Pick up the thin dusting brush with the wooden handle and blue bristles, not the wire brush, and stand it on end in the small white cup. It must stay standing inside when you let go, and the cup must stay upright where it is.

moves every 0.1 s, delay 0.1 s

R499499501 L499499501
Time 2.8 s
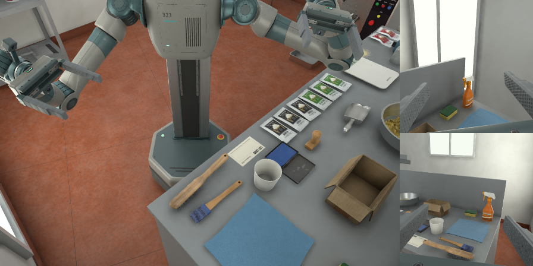C549 R423620383591507459458509410128e360685459 L582601404487507401402481512128e638662493

L494506497501502498500
L486516491502505496493
L476530482505509492500
L466543474507513489488e496508495
L459552469508515486500e495507491
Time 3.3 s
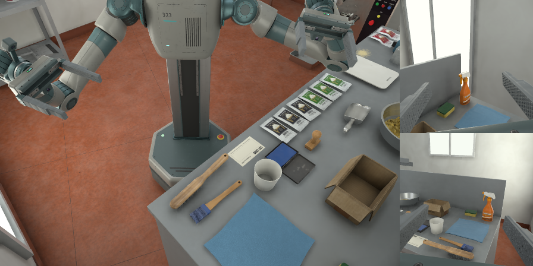C549 R423620383591507459458509410128e360685459 L578606400482511402402485516110e638663493

L456557467508517485486e493507487
L454559468509518484500e492506482
L454560468509519485486e490506479
L454561469510519485500e486508472
L455562470510519485488e482511467
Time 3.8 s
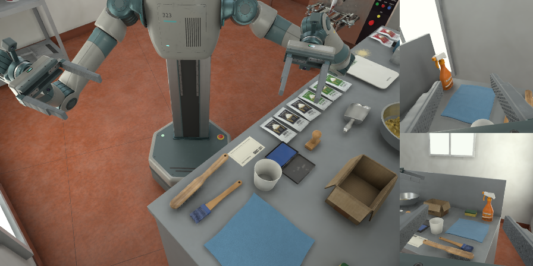C549 R423620383591507459458509410128e360685459 L563626389466525409406500535081e636665488

L455563471511518485500e478513462
L456563473511517485489e474514459
L457563475512515486500e471514458
L459561477512513487500e474507460
L460561478513512488500e482489463
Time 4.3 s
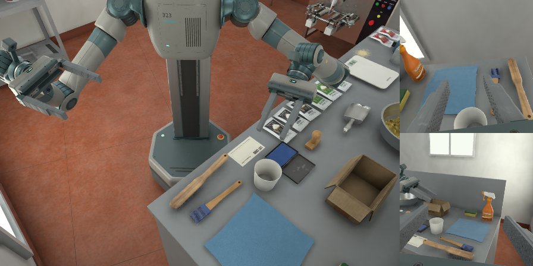C549 R423620383591507459458509410128e360685459 L545653376453547425419511558058e628670475

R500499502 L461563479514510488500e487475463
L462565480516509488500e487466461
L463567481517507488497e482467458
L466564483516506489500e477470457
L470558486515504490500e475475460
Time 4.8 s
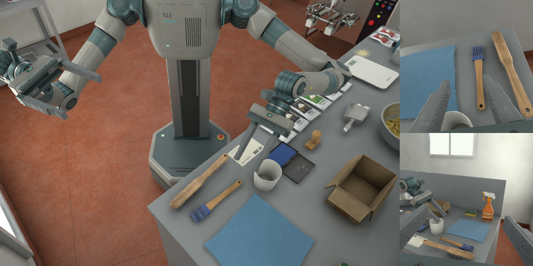C549 R423620383591507459458509410128e360685459 L529678367453568443429510570055e621662460

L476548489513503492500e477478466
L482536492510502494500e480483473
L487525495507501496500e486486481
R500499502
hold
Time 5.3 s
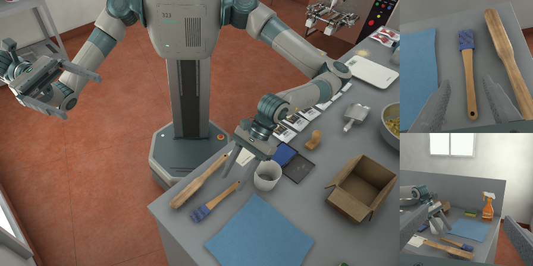C549 R423620383591507459458509410128e360685459 L521694363458580456433506574055e614654448

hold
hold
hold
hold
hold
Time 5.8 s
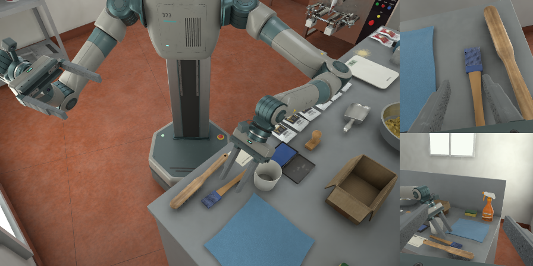C549 R423620383591507459458509410128e360685459 L521695363459580457433505574055e613653447

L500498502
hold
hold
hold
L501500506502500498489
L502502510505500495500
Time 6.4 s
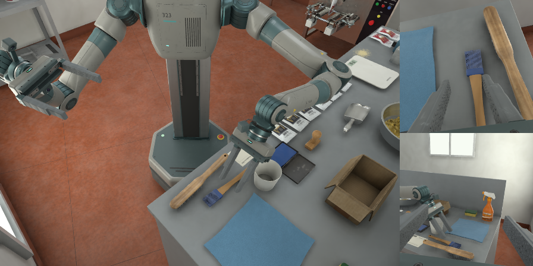C549 R423620383591507459458509410128e360685459 L520695363459580457433505574055e613653447

L502507516507499492500
L503513519509499490500
L502520516507499492500
L502522511
L501520506
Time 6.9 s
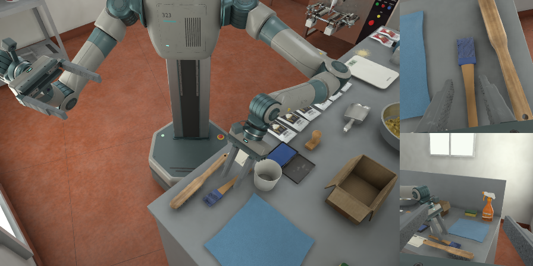C549 R423620383591507459458509410128e360685459 L521699368467587464432505574044e611651444

L501515503
L500509502
L500504501
hold
hold
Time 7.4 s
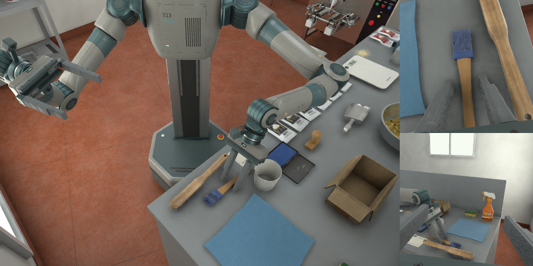C549 R423620383591507459458509410128e360685459 L521705369468588465433505574044e610654445

L500499501500500500460
L500499501500500500460
L500499501500500500460
L500499501500500500482
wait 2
L500487503502497501500
L500476505505494503500
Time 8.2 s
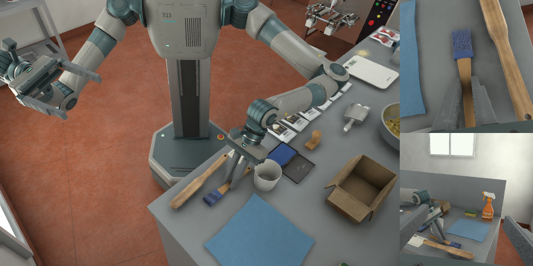C549 R423620383591507459458509410128e360685459 L521705369468588465433505574017e610654445

L500466509509490505500
L501464512512486507500
L502465514515483508500
L503467515516481509500
L503470515516481509500
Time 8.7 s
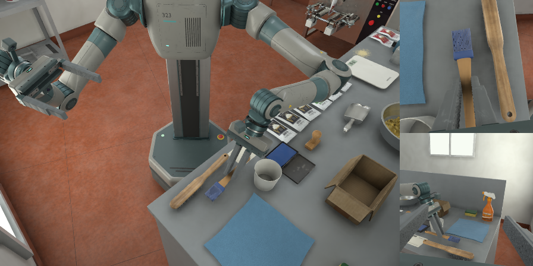C549 R423620383591507459458509410128e360685459 L522694372467590470423493564017e610649443

L504472515516481509500
L504475514516480509500
L504477513515480509500
L504478512515480509500
L504479512515480508500
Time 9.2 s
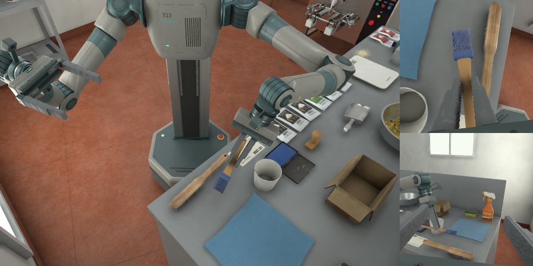C549 R423620383591507459458509410128e360685459 L523684377462591480412472538017e611645443

L504480510515480508500
L504481509515479508500
L504482508514479508500
L504483507514479509500
L503483506514479509500
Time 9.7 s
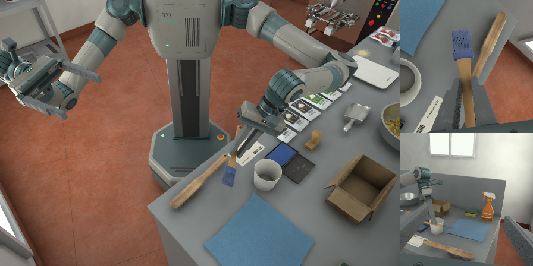C549 R423620383591507459458509410128e360685459 L524677381457589487410457506017e613643445

L503484505514479509500e505496504
L503485504514479508500e505495504
L503485502514479508500e505495504
L504485501513479508500
L504486500513479509500
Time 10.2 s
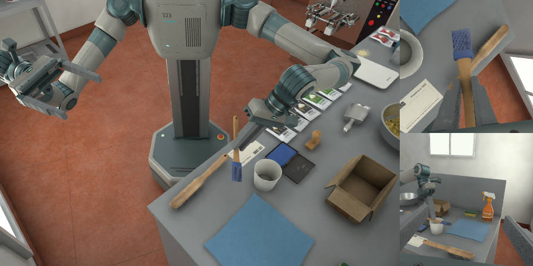C549 R423620383591507459458509410128e360685459 L526671382450586490418449473017e615641446

L504486499513478509500
L505487499513478509500
L505487498513478509500
L506488497513478509500
L507489496513479509500
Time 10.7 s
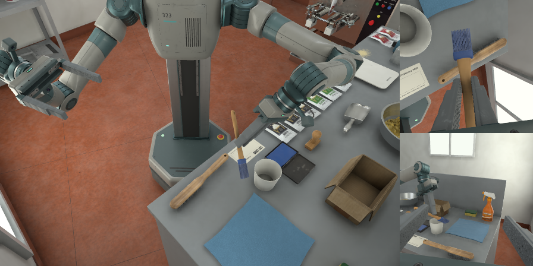C549 R423620383591507459458509410128e360685459 L527666381443582490436448443017e618641449

L507489495513479509500
L508489494512479509500
L509489494512478509500
L510490494512478509500
L510491493512478510500e508498509
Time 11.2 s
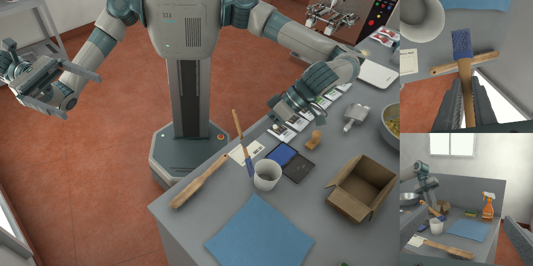C549 R423620383591507459458509410128e360685459 L530662379437577486462454420017e621641452

L512492493512478510500
L513493492512478510500
L514493492512479510500
L514494492513479510500
L515495492513479510500
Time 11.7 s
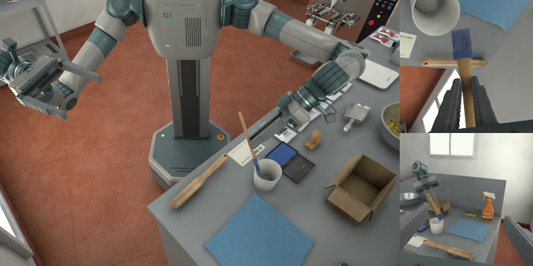C549 R423620383591507459458509410128e360685459 L535660376433571479493466406017e625640457

L515496492512478510500
L517497492512478510500
L518497493512478510500
L519498493512479510500
L519499494512479510500
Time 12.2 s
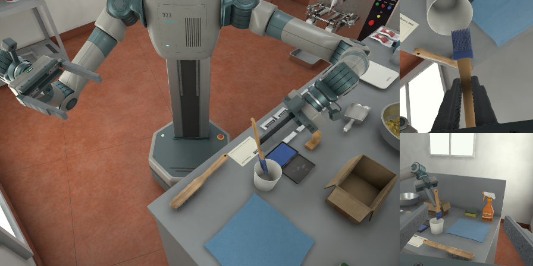C549 R423620383591507459458509410128e360685459 L541659372431566471524483404017e628641462

L516500495510482509500
L514500496508485507500
L509499498505490505500
hold
hold
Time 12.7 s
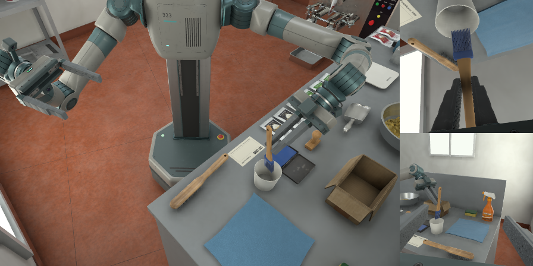C549 R423620383591507459458509410128e360685459 L547659370431563464546498411017e632641467

hold
hold
L497512500e498502497
L494525498501500500500e497508497
L491541496e495513495
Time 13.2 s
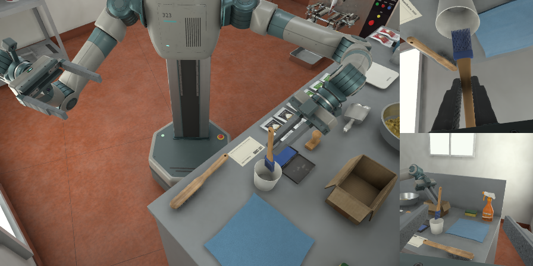C549 R423620383591507459458509410128e360685459 L547660370431562462549501413017e632641468

L490549495
L491547495
L492539497
L495527499
L497518500
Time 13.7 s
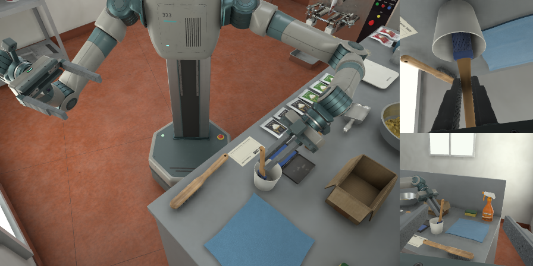C549 R423620383591507459458509410128e360685459 L544677367431562463548502413017e631647467

L498510501
L499505501
hold
hold
hold
L500504501501500499523
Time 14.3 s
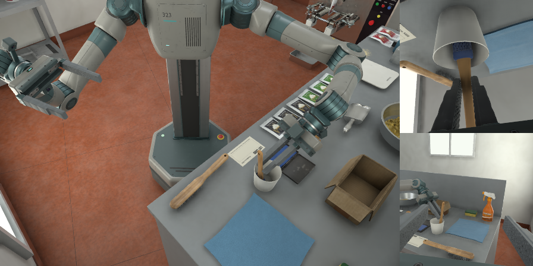C549 R423620384591507459458509410128e360685459 L544680367431562462549501413017e630649467

hold
L499502501
hold
L503494504
L509489507
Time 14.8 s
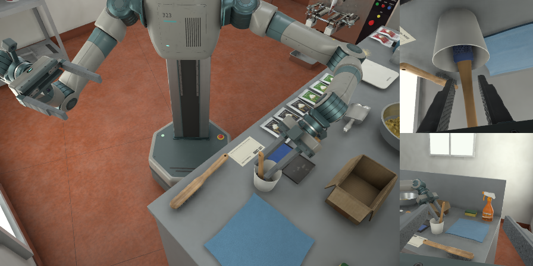C549 R423620383591507459458509410128e360685459 L544681367431563463549502413040e630649467

L517478510500500500534
L524467514
L528456516500500500540
L529449517500500500538
L525449516500501500536e509479511
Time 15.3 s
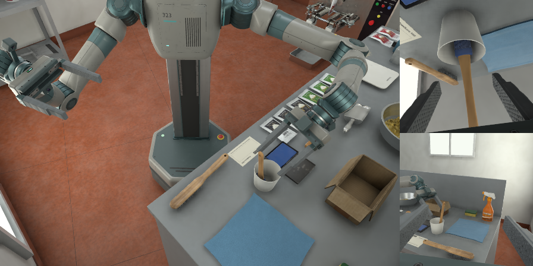C549 R423620383591507459458509410128e360685459 L550673371432563463549502413092e633645471

L520454513
L515465510
L508478506500500500500
hold
hold
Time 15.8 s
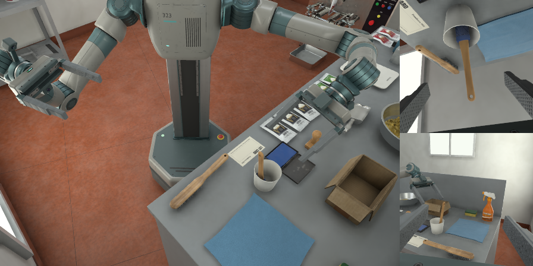C549 R423620383591507459458509410128e360685459 L558657375431563463548502413128e636638475

hold
hold
hold
hold
hold
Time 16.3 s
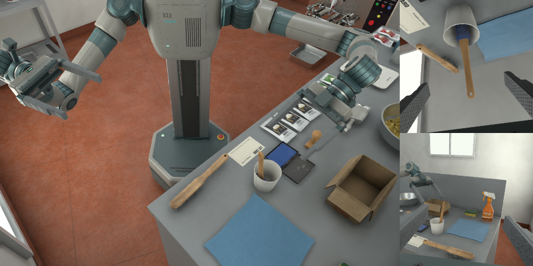C549 R423620383591507459458509410128e360685459 L558656375431563463549502413128e637638475

hold
hold
hold
hold
hold
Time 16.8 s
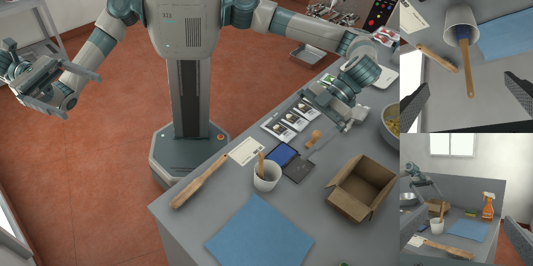C549 R423620383591507459458509410128e360685459 L558656375431563463549502413128e637638475

done
